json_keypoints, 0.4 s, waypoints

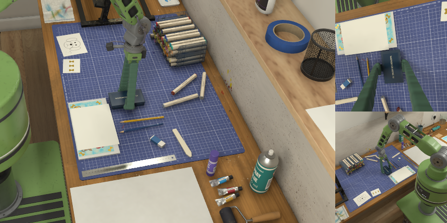R 210 -535 29, -11 12 -99, 99 1 -11, 83. Camera -1093 -233 1306, 66 -24 -71, -27 -96 8
{"arm": {"points": [222.6, -549.1, 147.1, 158.8, -535.3, 34.1, 260.9, -533.9, 23.3]}}

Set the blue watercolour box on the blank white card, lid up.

{"arm": {"points": [222.6, -549.0, 188.1, 166.1, -535.2, 74.2, 254.0, -534.0, 65.0]}}
